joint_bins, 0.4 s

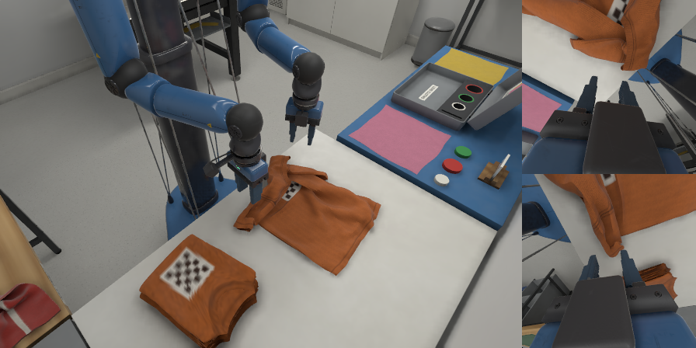R joints -15 -5 101 0 -95 -71, 394 -133 115, 1 0 -100, 100 -7 1, 42. L joints -20 -10 105 0 -94 -43, 361 117 115, 2 0 -100, -88 -47 -2, 42. Torso joints 845. Base. Camera 761 -463 738, -47 47 -75, 72 70 0

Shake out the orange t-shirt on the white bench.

120 129 134 129 120 149 115 144 134 129 129 117 149 113 128 128 128 128
